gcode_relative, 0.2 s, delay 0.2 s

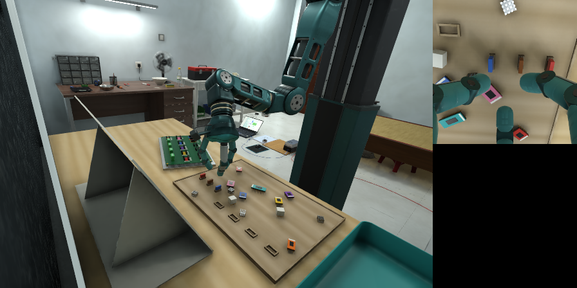R 421 65 79, 0 0 -100, -22 -97 0, 35, tips 0 -25 152, 23 13 153, -22 13 153. Base. Camera 681 582 400, -40 -83 -39, -91 41 7

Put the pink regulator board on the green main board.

G91 G1 X-7.0 Y1.6 Z-14.7 A0.1 B-0.2 C-4.4 S34.9
